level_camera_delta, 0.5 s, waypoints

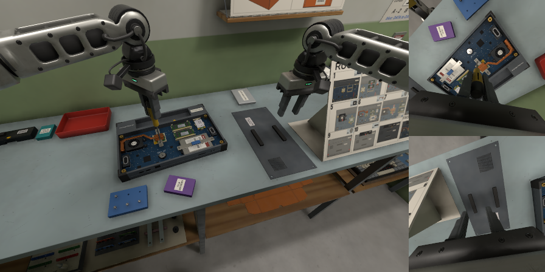R 262 329 420, 0 100 0, -98 0 -20, 40. L -144 298 374, 0 100 -2, -82 1 58, 21. Base. Camera 1306, 0 73 69, 100 0 0

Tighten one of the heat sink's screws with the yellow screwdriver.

R500500500 L499495501500411500479 B500500500
